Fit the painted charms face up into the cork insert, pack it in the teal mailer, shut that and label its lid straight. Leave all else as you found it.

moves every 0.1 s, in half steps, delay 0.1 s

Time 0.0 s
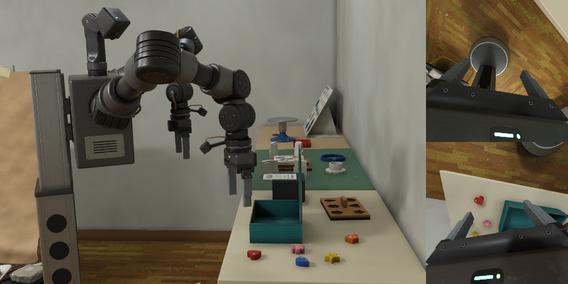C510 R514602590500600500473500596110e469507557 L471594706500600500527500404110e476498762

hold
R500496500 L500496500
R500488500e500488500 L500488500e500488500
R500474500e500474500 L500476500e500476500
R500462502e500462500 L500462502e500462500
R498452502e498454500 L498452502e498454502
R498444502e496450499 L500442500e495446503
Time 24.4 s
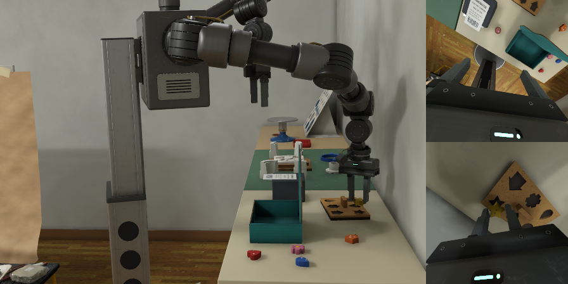C510 R608622647500600500421501562035e578518605 L536549673500600500519500402110e545453728

hold
hold
R498514502
R498526502500498500500
R498530502
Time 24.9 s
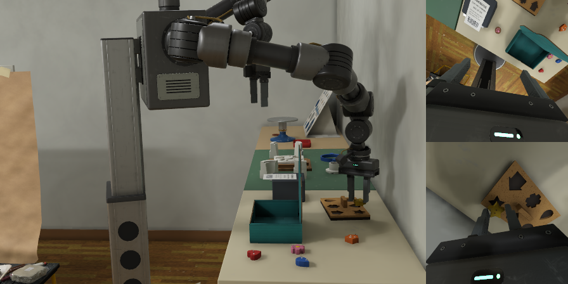C510 R607624647500600500421500561035e578520606 L535549673500600500519500402110e545453728

R500522500
R500516500
R500512500
R500510500
R500508500
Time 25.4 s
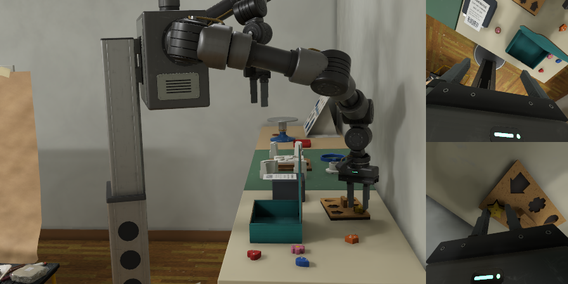C510 R607628647500600500421500561035e577523607 L535549673500600500519500402110e545453728

R500510500
R500512500
hold
hold
hold
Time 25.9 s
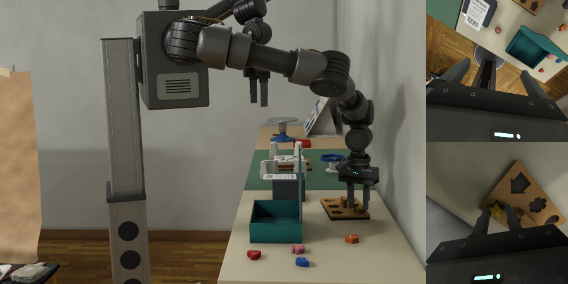C510 R607629647500600500421500561035e577523607 L535549673500600500519500402110e545453728

R498490500
R498474500
R500462500
R500466500
R500478500
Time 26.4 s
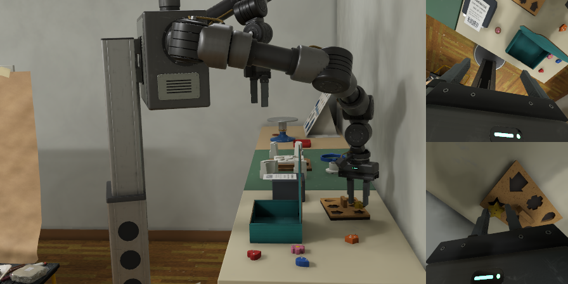C510 R607624647501600500421501561035e578519605 L535549673500600500519500402110e545453728

hold
hold
hold
hold
hold
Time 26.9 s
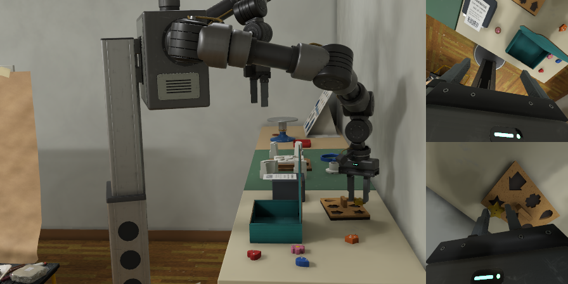C510 R607622647500600500421501561035e578519605 L535549673500600500519500402110e545453728

hold
hold
R498512500500496500500
R498524500500492500500
R498528500500492500500
R500522500
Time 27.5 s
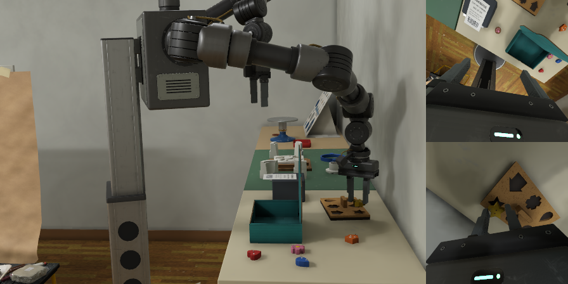C510 R607625647500600500419500558035e578521606 L535549673500600500519500402110e545453728

R500514500
R498512500
R500508500
R500508500
R500508500
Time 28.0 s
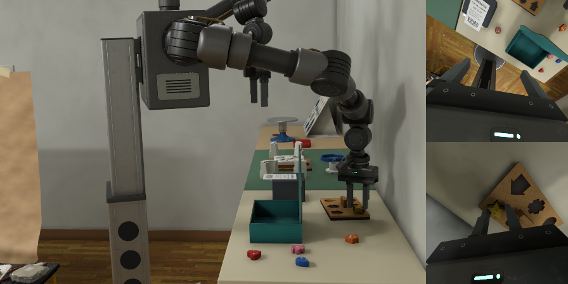C510 R607629647500600500418501558035e577523607 L535549673500600500519500402110e545453728

R500508500
hold
hold
hold
R500490500e504484499
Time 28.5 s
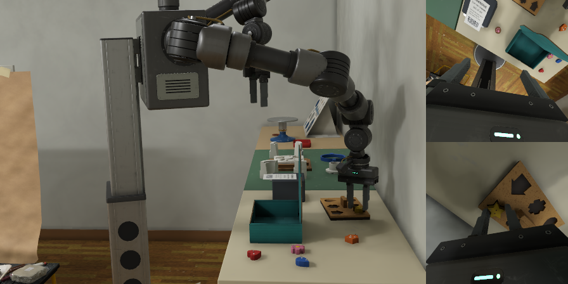C510 R607629647501600500418501558035e577523607 L535549673500600500519500402110e545453728

R498472500
R500462500
R498464498
R498478500
hold
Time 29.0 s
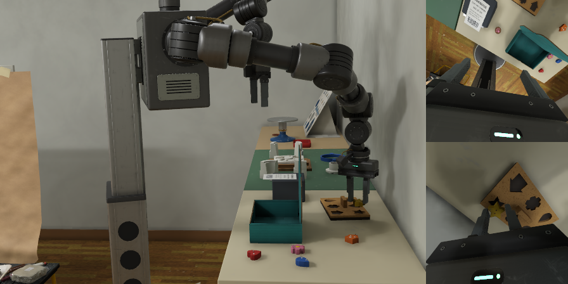C510 R607622647501600500418501558035e579518605 L535549673500600500519500402110e545453728

hold
R502500500
hold
hold
hold
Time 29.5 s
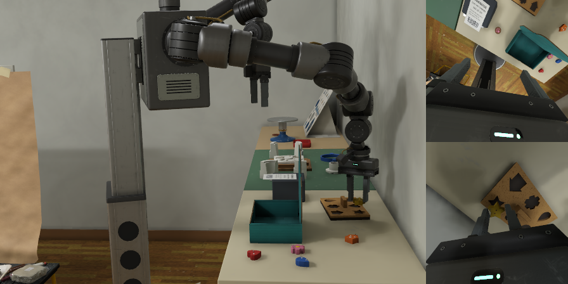C510 R607622647500600500418501558035e579518605 L535549673500600500519500402110e545453728

R500512498
R500524498500498500500
R498530498
R498524500
R500516500
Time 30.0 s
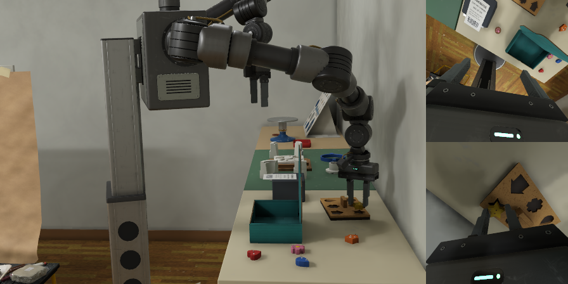C510 R607627646500600500418500557035e578521606 L535549673500600500519500402110e545453728

R500510500
R500508500
R500510498
R500508500
R498508500
